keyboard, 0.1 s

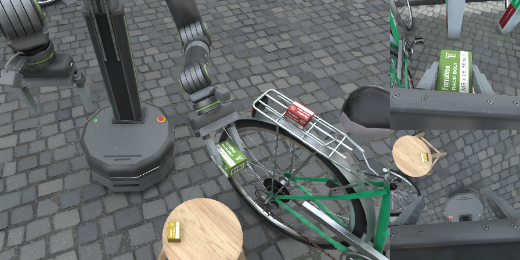R -295 455 467, 0 100 0, -100 0 -3, 110. L 84 606 444, 40 65 -65, -85 0 -53, 54. Camera 1508, 0 75 66, 100 0 0

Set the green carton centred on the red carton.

L> d12 r3 w19 q1 x2
